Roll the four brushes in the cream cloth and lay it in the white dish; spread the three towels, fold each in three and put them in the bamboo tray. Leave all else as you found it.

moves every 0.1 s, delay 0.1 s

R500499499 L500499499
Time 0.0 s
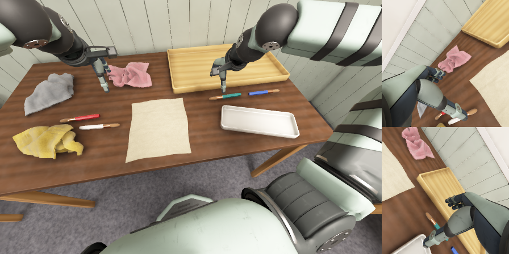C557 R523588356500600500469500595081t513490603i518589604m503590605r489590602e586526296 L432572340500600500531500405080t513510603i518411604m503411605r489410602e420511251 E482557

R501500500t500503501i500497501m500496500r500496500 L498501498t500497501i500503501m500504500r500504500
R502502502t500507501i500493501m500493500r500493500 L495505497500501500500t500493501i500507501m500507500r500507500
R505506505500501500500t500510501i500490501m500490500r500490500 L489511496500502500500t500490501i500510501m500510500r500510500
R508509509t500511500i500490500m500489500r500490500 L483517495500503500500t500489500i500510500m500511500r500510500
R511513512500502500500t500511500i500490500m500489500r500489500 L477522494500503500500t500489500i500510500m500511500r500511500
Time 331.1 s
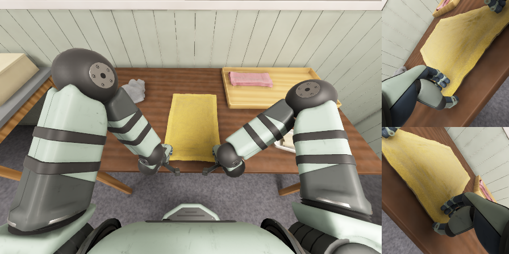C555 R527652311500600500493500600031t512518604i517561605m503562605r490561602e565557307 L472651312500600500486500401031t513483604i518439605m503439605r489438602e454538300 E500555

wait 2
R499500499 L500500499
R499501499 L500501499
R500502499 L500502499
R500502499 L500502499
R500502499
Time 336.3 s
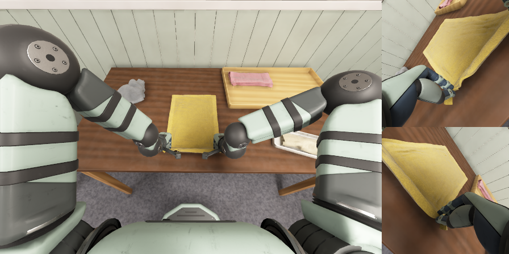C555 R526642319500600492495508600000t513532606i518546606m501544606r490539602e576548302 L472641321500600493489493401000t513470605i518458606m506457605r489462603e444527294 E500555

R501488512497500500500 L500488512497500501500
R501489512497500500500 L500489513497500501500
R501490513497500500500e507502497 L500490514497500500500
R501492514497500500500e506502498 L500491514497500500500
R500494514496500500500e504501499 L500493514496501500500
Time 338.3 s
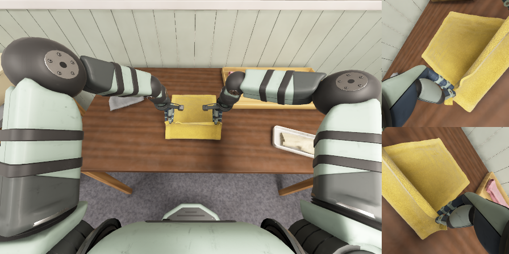C555 R527634351499594466495534594000t513532606i518545606m501544606r490539602e573549303 L473633353499594467489467406000t513470605i518458605m506458605r489462603e443534298 E500555

R500507513497500500500 L500508513497501500500
R501508512497500500500 L500508513497501500500
R501509512497500500500 L500509512497500500500
R501510512497500500500 L500510511497500501500
R500511511497500500500 L500512511497500501500
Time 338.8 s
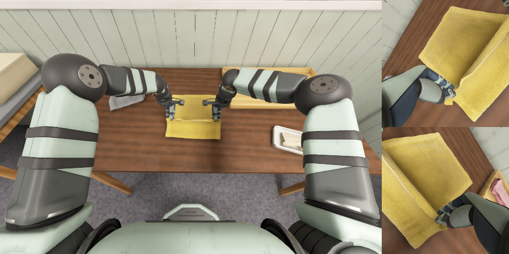C555 R528639359499592461495539592000t513532606i518545606m501544606r490539602e566553306 L474637360499592462488462408000t513470605i518458605m506458605r489462603e446542302 E500555

R501511510498500500500 L500512511498500500500
R501511511499500500500 L500511511498500500500
R500511511 L500510511
R501510510 L500510510
R501510510501500500500 L500511510501500500500
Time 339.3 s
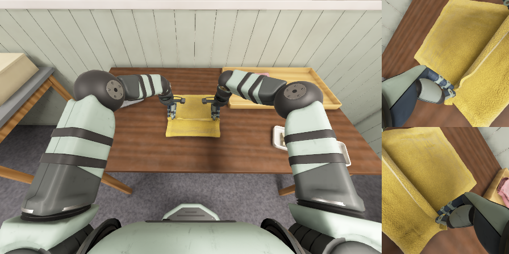C555 R528645365499591457495542590000t513532606i518545606m501544606r490538602e559560308 L474644367498590457489457410000t513470605i518458605m506458605r489462603e451552306 E500555

R501510509502500500500 L500510509503500500500
R500509507502500500500 L500508507503500500500
R500505504502500500500 L499505504502500500500
R500503501502500500500 L499503502502500500500
Lt505464480
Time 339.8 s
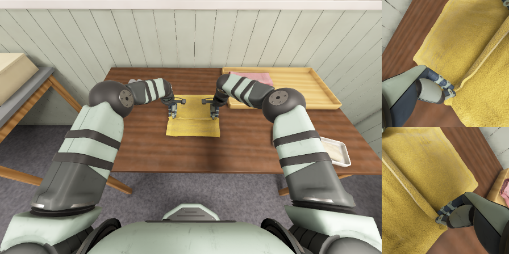C555 R528650370499591460495540591000t513532606i518545606m501544606r490539602e555565309 L474649371498592460489460409000t513470605i518458605m506458605r489462603e452559307 E500555

L500500499
hold
hold
R501499500501500500500 L499499499501500500500
R502499500502500500500t503527487i498485493m503495496r499505501 L499499500502500500500t503474488i499512494m498504497r500495500
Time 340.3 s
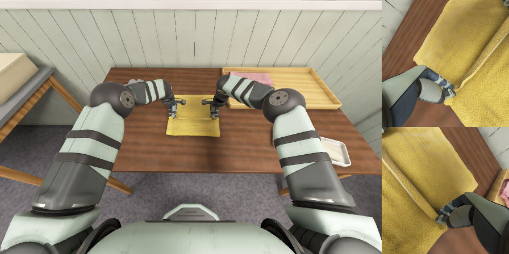C555 R528650370499592461495539592000t513532606i518545606m501544606r490539602e555565309 L474649372498592461489461409000t513470605i518458605m506458605r489462603e452559308 E500555

R501499501503500500500t501505496i499502498m502507499r499512501 L499499501503500500500t501495497i500493500m498493500r499488501
R501499502505500499500t500488499i500513499m501515500r499518501 L499499503504500500500t500510500i501483500m499486501r500480500
R501499503506500499500t500485499i501516499m501515499r500519500 L499499504506500499500t502514500i503483500m498485500r500486500
R500498504507500500500t500484500i501514499m501511500r501511499 L500499503507500499500t501515500i502485499m498487500r501492499
R500498504507500500500t500493500i500505500m501504500r501505499 L500499503507500500500t500507500i500494500m499494500r501494499
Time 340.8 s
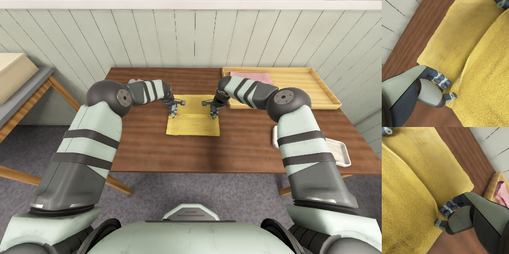C555 R529650372500595468495532595024t513522604i518559605m503559605r489558603e557564309 L474649374499595468488468406023t513479604i518442605m504443605r489444603e451558307 E500555

R500499504507500500500 L500498504507500500500t500501500i500499500
R500499505507500500500e505506500 L500498505508500500500r500497500
R500499506507500500500i500499500 L500499506508500499500
R501499506507500500500 L500499507507500499500
R500499508508500500500 L500499508507500500500
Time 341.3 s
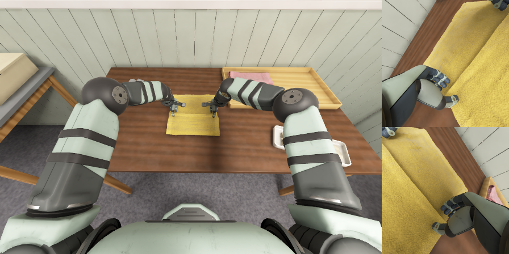C555 R529650376500598480495520598031t513517604i518561605m504561605r489561603e561564309 L474649378499598481488481402030t513482604i518439605m503439605r489439602e450556307 E500555

R500499509507500499500 L500499509506500500500
R501498510505500499500 L501498511505500500500
R500496511505500500500 L500496511505500500500
R500494511505500500500 L500494511505500500500
R500490510505500500500 L500490510505500499500
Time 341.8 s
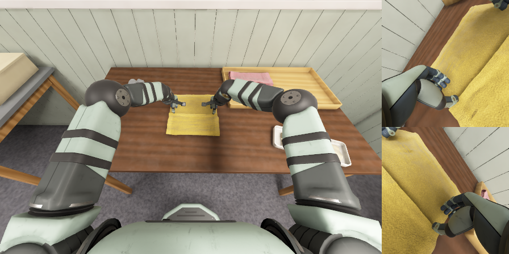C555 R529649382500600491495509599031t513517604i518561605m504561605r489561603e561565309 L474648384499600491488491401030t513482604i518439605m503439605r489439602e451558307 E500555

R500486509505500500500 L500486509505500499500
R500483506505500500500 L500483506505500500500
R501482504505500500500 L500483503505500500500
R500489500 L500488501
R500495499
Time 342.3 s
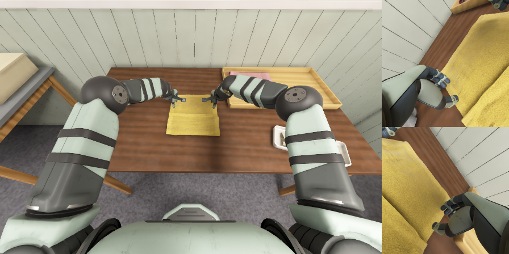C555 R529642387500600499495501600031t513517604i518561605m504561605r489561603e562562308 L474641389500600500488500401030t513482604i518439605m503439605r489439602e450555307 E500555

hold
hold
hold
hold
L500499498 B503501499
B511501498
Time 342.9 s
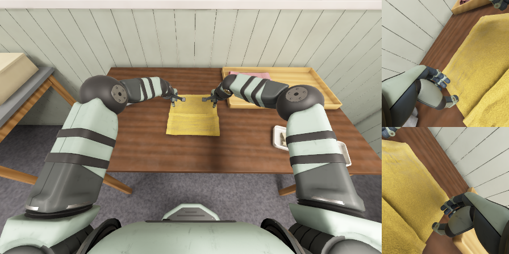C555 R529642387500600499495501600031t513517604i518561605m504561605r489561603e562561308 L474640389500600500488500401030t513482604i518439605m503439605r489439602e450555307 E500555

B523502495
B533503493
B539504492
B541503492
B537503492
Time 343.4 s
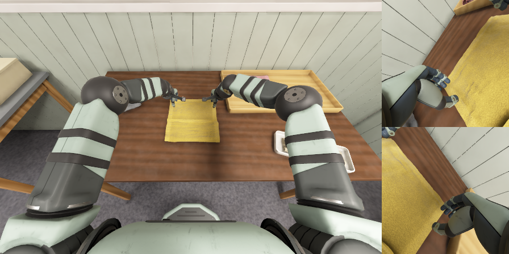C555 R529642388500600499495501600031t513517604i518561605m504561605r489561603e562562309 L474641389500600499488499401030t513482604i518439605m503439605r489439602e450556307 E500555

B529503494
B518502496
hold
hold
hold
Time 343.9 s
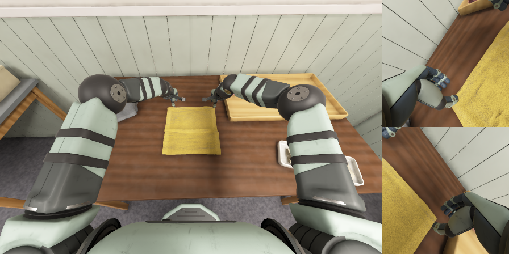C556 R529642386500600499495501600031t513517604i518561605m504561605r489561603e563561306 L474641388500600499488499401030t513482604i518439605m503439605r489439602e450554305 E500555

hold
hold
hold
hold
hold
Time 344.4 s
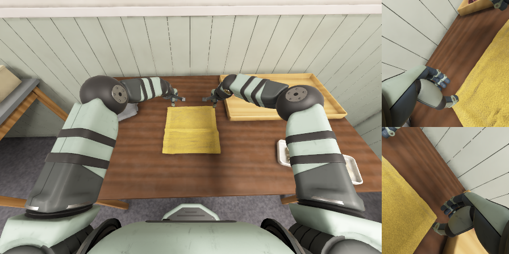C555 R529642387500600499495501600031t513517604i518561605m504561605r489561603e562562308 L474641389500600499488499401030t513482604i518439605m503439605r489439602e450555307 E500555

hold
hold
R499501500 L499501499
R498504501501500500500 L497504499501499500500
R496509502502499500500 L495509499502498500500
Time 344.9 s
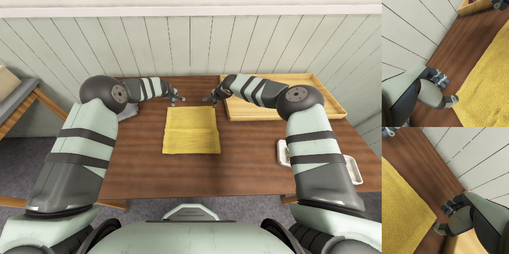C555 R529642387500600499495501600031t513517604i518561605m504561605r489561603e562562308 L474641389500600500488500401030t513482604i518439605m503439605r489439602e450555307 E500555

R494512503503499500500 L493512498503498500500
R493514503503499500500 L492514498503498500500
R494514503503499500500 L492513498503497499500
R496510503 L494510498
R497506501502500500500 L497506498501499500500
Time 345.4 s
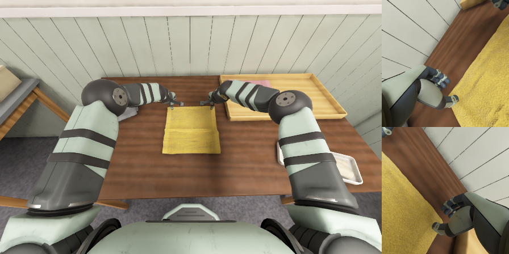C555 R526648389500600504493496600031t513517604i518561605m504561605r489561603e559567309 L471647389500600504492504400030t513482604i518439605m503439605r489439602e449558308 E500555

L498502499
hold
hold
R500499499
hold
R500501498 L500501498
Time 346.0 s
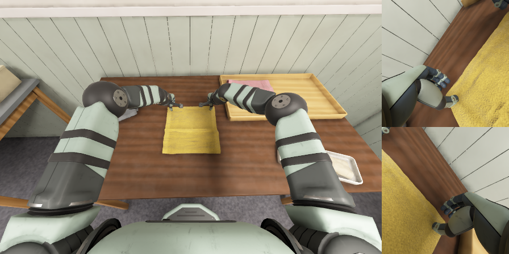C555 R525650390500600505493495600031t513517604i518561605m504561605r489561603e558568309 L470649389500600505493505400030t513482604i518439605m503439605r489439602e448559308 E500555

R499502498499500500500 L500503498
R499503498 L500504498499500500500
R499503498499500500500 L500503498
hold
hold
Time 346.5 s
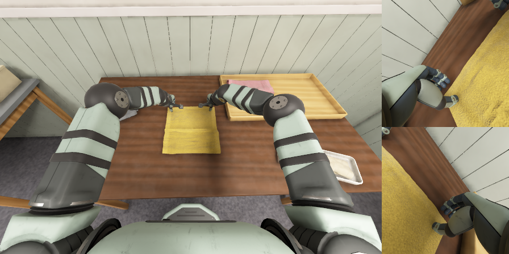C555 R525652390500600504493496600031t513517604i518561605m504561605r489561603e558570309 L470651388500600504493504400030t513482604i518439605m503439605r489439602e449560308 E500555

hold
R500499499
hold
R500501499 L500500499
R500502498 L500501499
R500502498 L500502498
R500502498 L500502498
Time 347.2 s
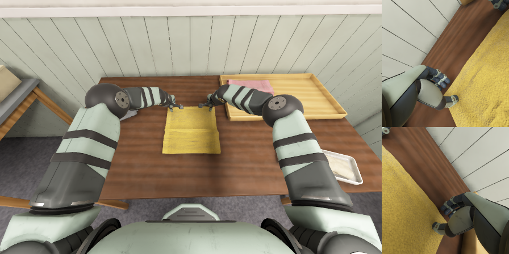C555 R525652390500600504493496600031t513517604i518561605m504561605r489561603e557570309 L470651389500600504493504400030t513482604i518439605m503439605r489439602e449561308 E500555

R500503498 L500502499
R500503499t500501500 L500502499
R500503499
Rt500500501
Lt500501501
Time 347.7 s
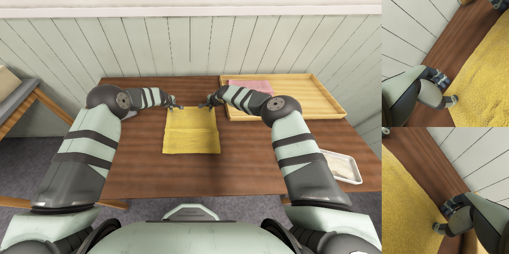C555 R525653391500600504493496600030t512518604i518561605m504561605r489561603e557571310 L470651389500600504493504400029t513482604i518439605m503439605r489439602e449562309 E500555

L500502499
Rt501501500
hold
Rt501503500i500498500m500498500r500497500 Lt500498500i500502500m500501500r500502500
R501503498t501505500i500495500m500495500r500494500 L499503498t500494500i500505500m500505500r500505500
R501503496i500495500 L499503496
R501503496t500506500i500495500m500495500r500494500 L499502496t500494500i500505500m500505500r500505500
R501503496t500505500i500495500m500495500r500494500 L499502496t500494499i500505500m500505500r500505500
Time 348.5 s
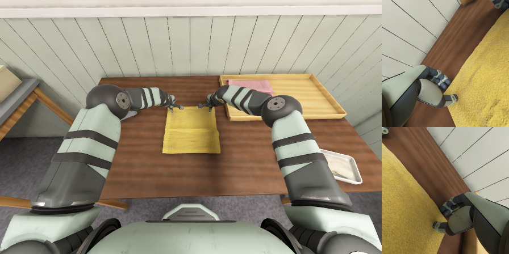C555 R525653390500600504493496600024t512521605i518557605m504557605r489556603e557571310 L470651389500600504493504400023t513479605i518443605m503443605r489443602e449561309 E500555

Rt500505500i500495500m500495500r500494500 Lt500494499i500505500m500505500r500505500
R501503497t500505500i500495500m500495500r500494499 L499502497t500495500i500505500m500505500r500505500
Rt500506500i500494500m500495500r500494499 Lt500496500i500505500m500505500r500505500
Rt500506500i500494500m500495500r500494500 Lt500496500i500505500m500505500r500505500
Rt500507500i500493500m500495500 L500503499t500495500i500506500m500506500r500505500
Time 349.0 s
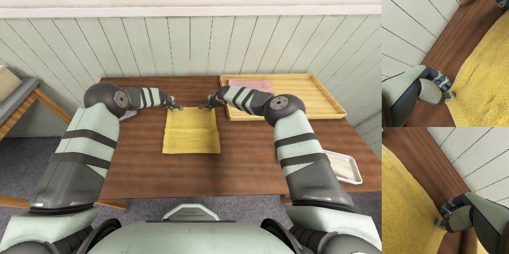C555 R525653389500600504493496600011t512526605i518550606m504549605r489546602e558570310 L470651387500600504493504400009t513472605i518451606m503450606r489451602e448560309 E500555

R501503499t501508499i500492499m500495500r500495500 Lt500495500i500506500m500506499r500505500
Rt501503499i500491498m500494500r500494500 Lt500499500i500506499m500507499r500505500
R501503499i500494498m500494499 L499503499i499507498m500508499r500505500
Rt500502499i499496499m500493499 Li499507498m500508499r500506500
Rt501513497i499493498m500497498 Lt500495499i499503499m500504498
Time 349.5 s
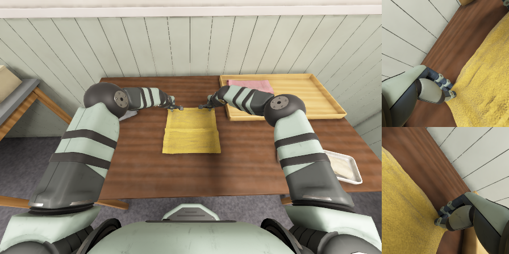C555 R525652389500600504493496600005t513527606i519545606m504544606r489539603e558570310 L470651388500600504493504400004t513472605i518456606m503455607r489458602e448560309 E500555

Rt502526491i498486494m500494496 Lt501482494i499508497m501506496
Rt505537482i497479490m501491494 L499503497t503469487i498515493m502510494
Rt505538479i497477488m501489493 L499503498t505461479i498520489m502512493
Rm500488493
R501503498t504536480
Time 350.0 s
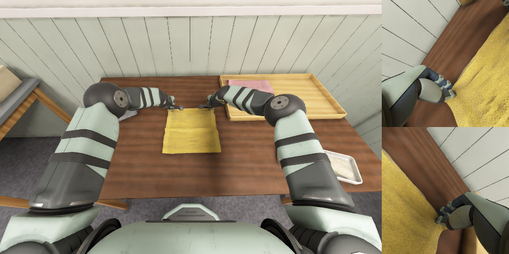C555 R525652389500600504493496600001t513531605i518544606m506544606r489538603e558570310 L470651387500600504493504400001t514471605i518458606m504457606r489462602e448560309 E500555

hold
hold
R500501498 L499501498
R500499497 L499498498
R500495497500499499500 L499494497500499500500
R501490495 L499490495501499500500
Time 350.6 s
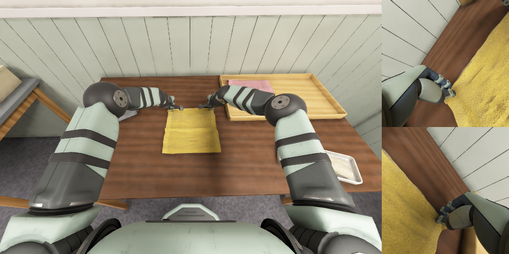C555 R525652389500600504493496600000t513531605i518544606m507544606r489538603e559569310 L470651387500600504493504400000t513470605i518457606m501458605r489462602e448560308 E500555

R501486493501500500500 L499485494
R500483492502500500500 L500483492502500500500
R500483491502500500500 L500483491502500500500
R500484491502500500500 L500484490502500500500
R500485490502500500500 L499485490502500500500
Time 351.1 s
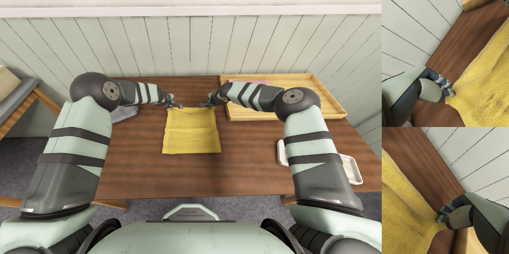C555 R525645386500600506492494600000t513532605i518544606m507544606r489538603e562563308 L470644384500600506494506400000t513470605i518457606m501458605r489462602e447552306 E500555

R500486489502500500500 L499486489502500500500
R500487487502500500500 L500487488502500500500
R501487486502500500500 L500487486502500500500
R500487486502500500500 L499487485502500500500
R500488485502500500500 L499488485503500500500
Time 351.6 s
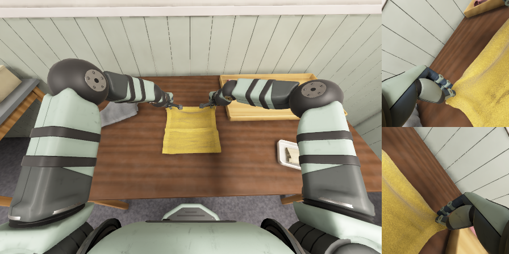C555 R525638380500600510492490599000t513532605i518544606m507544606r489538603e568556306 L470637378500599510493510401000t513470605i518457606m501458605r489462602e445543303 E500555

R500490484503500499500 L500490485503500500500
R500491484503500500500 L500492484502500500500
R500493484502500500500 L500493484502500500500
R500494484502500500500 L500493483502500500500
R500495483502500500500e508498497 L499495482502500500500
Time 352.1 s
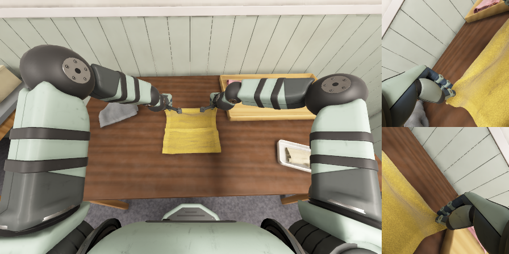C555 R525633373500599514492486599000t513532605i518545606m507544606r489538603e572551303 L470632371500599515493515401000t513470605i518457606m501458605r489462602e444536299 E500555

R500495482502500500500 L499495483502499500500
R500496482 L500496482
R500496482502500500500 L500496482502500500500
R500497482 L499497481
R500498482502500499500 L499498482502500500500
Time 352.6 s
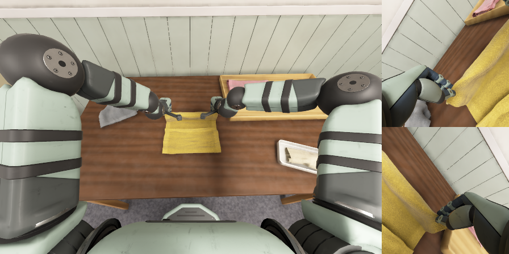C555 R525631364500598518492482598000t513532605i518545606m507544606r489538603e576548301 L470630362500598518494518402000t513470605i518457606m501458605r489462602e443531296 E500555

R500499482502500499500 L500499482502500500500
R500501482503500500500 L500500482503500500500
R500502482503500500500 L500501482503500500500
R500503482503500500500 L500503481503500500500
R499504482503500500500 L499504482503500500500
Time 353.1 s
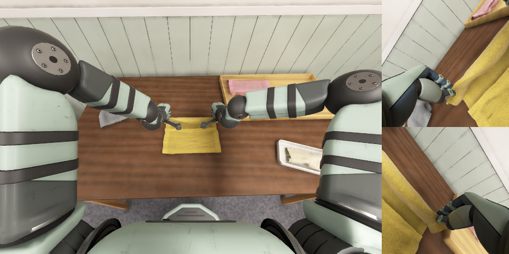C555 R525632355500597522492478597000t513532605i518545606m507544606r489538603e577547300 L470630353500597523494523403000t513469605i518457606m501458605r489462602e444528295 E500555

R499505482503500500500 L499505482502500500500
R500506482502500500500e498506503 L500506482502500500500
R500506483502500500500e498507503 L500507483503500500500
R500507484503500500500 L500507483503500500500
R499507484503500500500 L500507483503500500500
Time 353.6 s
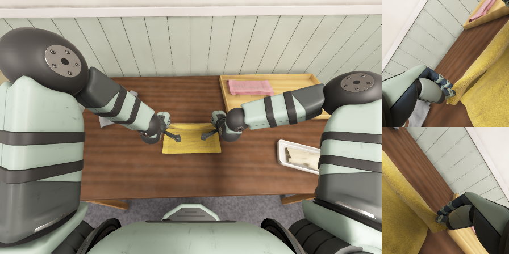C555 R525634347500596527492473596000t513532605i518545606m507544606r489538603e576548301 L470633345500596528494527404000t513469605i518457606m501458605r489462602e448529296 E500555

R499508484503500500500 L500508484503500500500
R499509485 L499510485
R500510486502501500500 L499511485502499500500
R500511485503501499500 L500511485502499500500
R499511486 L501511485502500500500
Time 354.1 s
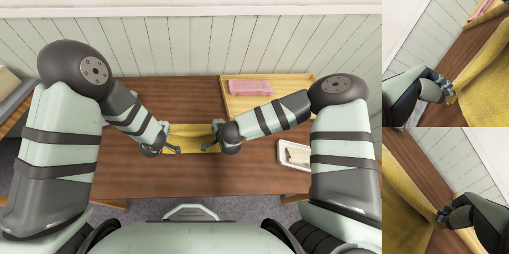C555 R525639340500595531492469595000t513532605i518545606m507544606r489538603e571552304 L470638337500595532494532405000t513469605i518457606m501458605r489462602e455535298 E500555

R499511486e481510507 L500511486e510522509
R499511486e478506505 L500512486e502524512
R499512486500500500500e473504505 L499512486
R499510488499500500500e477502503 L499510488499500500500
R500508490e484502502 L500508489498500500500
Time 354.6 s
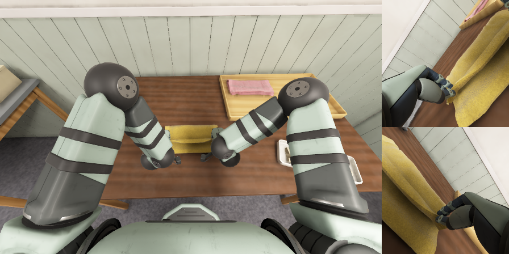C555 R525645333500594533492467594000t513532605i518545606m507544606r489538603e559556308 L470644331500594533494533406000t513469605i518457606m501458605r489462602e462546303 E500555

R500506492499500500500e489501501 L500506492
R500504494499500500500e491499500 L500504494499500501500
Re495497499
hold
L499500498
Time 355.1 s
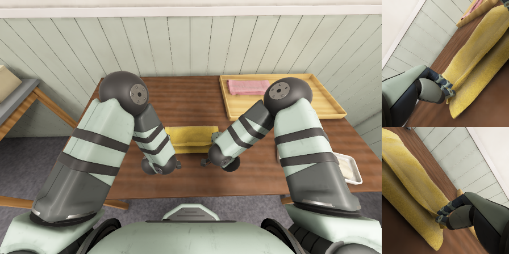C555 R526648330500595531492469595000t513532605i518545606m507544606r489538603e552556308 L470647328499595531494531405000t513469605i518457606m501458605r489462602e465549303 E500555

hold
R499500498t504534481 Lt504465481r500499500
R500500497499500500500t502524488i498486493m497494495r499506501 L500499497499500500500t502475488i499513494m502505497r499494501
R500500496498500500500t500503497i499503498m497506498r499514501e499493498 L499499496t500496497i500493500m502491499r499486501
R500499495497500500500t500487500i500515499m498514499r499523501e497489497 L499499495498500500500t499511500i498484500m501485500r499481501
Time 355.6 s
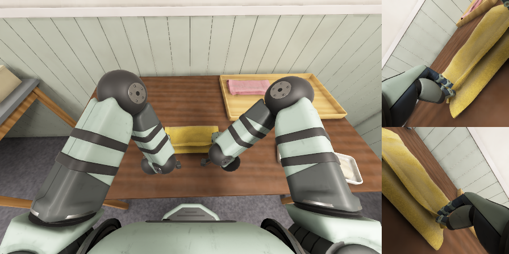C555 R526648330500595530492470595000t513533604i517546606m505546606r489541603e552556308 L470647327499595530494530405000t514469605i521457606m502457606r489459603e464549303 E500555

R500499494497500500500t500483500i501517499m499514499r501515499e499489497 L499500495497500500500t498515500i496483499m501486499r500484499
R500499494496500500500t500483501m499512500 L500500494495500500500t499515501i498486499m501487500r501490499
R499500493495500500500t500493500i500505500m499506500r501504499 L500500493494500500500t499507500i499494499m501493500r501494499
R499500493494500500500m500502500 L501499493494500500500t500502500
R499500492494500500500i500499500r500503500 L500500492494500500500i500501500
